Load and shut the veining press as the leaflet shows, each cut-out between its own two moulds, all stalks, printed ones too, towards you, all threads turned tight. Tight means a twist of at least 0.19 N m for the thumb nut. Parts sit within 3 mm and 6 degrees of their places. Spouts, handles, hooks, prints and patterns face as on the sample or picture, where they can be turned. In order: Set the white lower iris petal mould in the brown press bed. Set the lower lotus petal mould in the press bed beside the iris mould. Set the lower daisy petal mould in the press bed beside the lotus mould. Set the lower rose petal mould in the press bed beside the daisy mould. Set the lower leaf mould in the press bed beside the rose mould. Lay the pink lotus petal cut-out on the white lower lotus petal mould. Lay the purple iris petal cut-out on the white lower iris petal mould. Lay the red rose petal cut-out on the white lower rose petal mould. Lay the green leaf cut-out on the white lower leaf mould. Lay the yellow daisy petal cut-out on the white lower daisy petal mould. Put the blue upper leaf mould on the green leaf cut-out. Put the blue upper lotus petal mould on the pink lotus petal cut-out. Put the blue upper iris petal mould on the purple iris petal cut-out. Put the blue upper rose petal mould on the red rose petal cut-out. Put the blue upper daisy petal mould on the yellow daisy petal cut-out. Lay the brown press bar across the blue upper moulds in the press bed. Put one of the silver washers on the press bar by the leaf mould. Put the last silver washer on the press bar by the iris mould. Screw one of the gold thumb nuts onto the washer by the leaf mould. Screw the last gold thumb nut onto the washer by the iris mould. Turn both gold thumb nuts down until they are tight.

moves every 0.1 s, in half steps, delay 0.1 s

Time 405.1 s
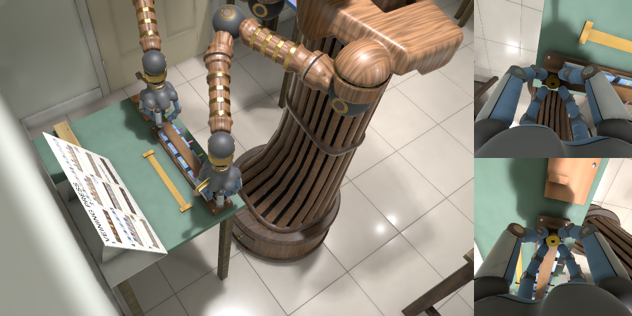C556 R443826510500600500600500501035t500473679i528500679m500527679r473500679e433706601 L499826429500600500401500484037t500528679i529500679m500471679r471500679e505725528

hold
R502498500
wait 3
R502500500
hold
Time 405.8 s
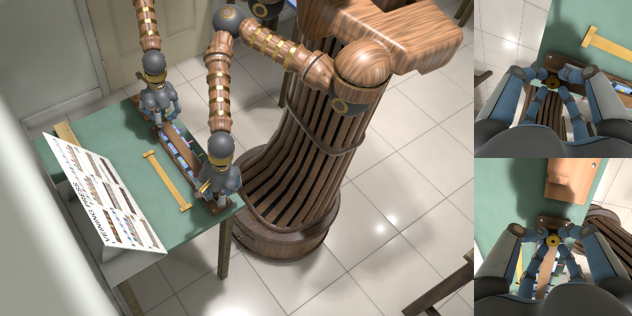C556 R443826510500600500600500501035t500473679i528500679m500527679r473500679e433706601 L499826429500600500402500483037t500528679i529500679m500471679r471500679e505725528

hold
hold
R504498499500502500500t500504500i495500500m500496500r504500500 L504498499500502500500t500496501i496500501m500505500r505500500
R504498499500506500500m500495500r505500500 L504498499500506500500m500506500r506500500
R504498499500516500500t500504500i495500500m500495500r505500500 L502498500500516500500t500495500i495500500m500506500r506500500e500502500
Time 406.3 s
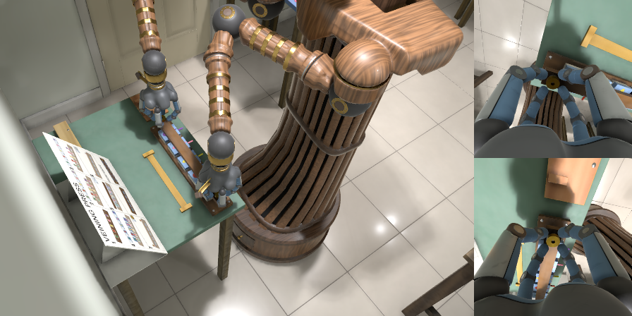C556 R443826510500600500600500500031t500475679i525500679m500526679r474500679e433706601 L499826429500600500401500484033t500526679i527500679m500473679r473500679e505725528

R502498500500530500500t500504500i494500500m500495500r505500500 L502498500500530500500t500494499i493500499m500506499r506500499
R502498500500556500500t500499500i499500500m500495500r505500500e500502498 L502500500500556500500t500494499i494500499m500506499r506500499
R502500500500582500500t500503498i494501497m499495497r505499497 L502500500500582500500t500499500i494500500m500501500r503500500
R502500500500592502500t500509495i486501492m498487492r513498492e498510500 L504500499500592500500t500496498i494501497m501507497r507499497e503522505
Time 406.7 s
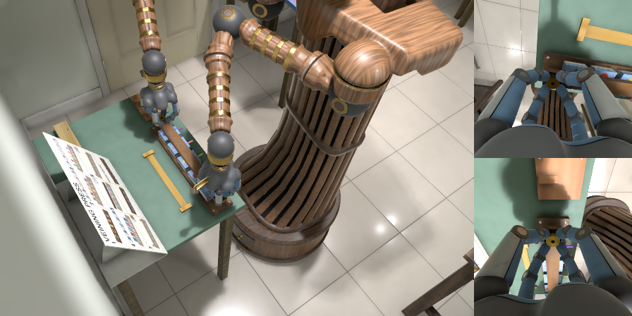C556 R443826510500600500595500468026t500476679i523499680m501522680r478501680e433707601 L499826429500600500401500516024t500521680i522499680m499478680r478501680e505728529

R502500500500594500500t500514493i479501488m499480488r520499488 L504500499500594500500t500490494i486502491m502516491r515498491
R501498498500596500500t500513493i479502488m498480488r521498488e499510502 L502500501500594500500t500484491i479502487m502523487r523497486
R502496500500596500500 L502500501500594500500m502522487
R504496499500594500500m496480489r519496489e499510504 L504498499502596501500i479503488
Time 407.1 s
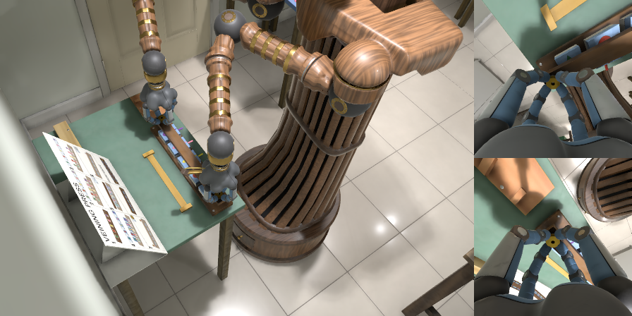C556 R443826510500600500550500413021t500479677i520498678m503520678r480503678e432709602 L499826429500600499436501577021t500520678i521498678m499479679r480502679e507734531

R504496499500594500500i480505488m494481489 L504498499502596501500
R504496499500596500500r518494489e499510502 L504498499500594500500i479504488m503522487r522496487e500524502
R504496499500596500500 L504498499500594500500
R504496499500596500500i480507488m493481489r518493489e499510506 L504498499500596500500i480507488m506522487r522494487
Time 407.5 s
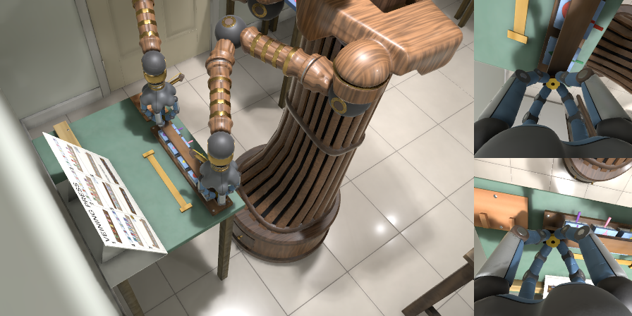C556 R443826510500600500481500402021t500479677i520497678m504520678r480504678e432711603 L499826429500600500501500600022t500521679i520496678m496479679r480504679e507740531

R504496499500596500500 L502498500500596500500i480511488m509522487r521490488
R504496499500594500500i480509488m491481489r518491490e500510502 L502498500500596500500i479514488m512522487r520486488
R504496499500564500500 L502498500500598500500i480516488m514522487r520483488e506532501
R502496500500526500500i481511489m488481489r518487490 L501498498500598500500m515521487r520484488
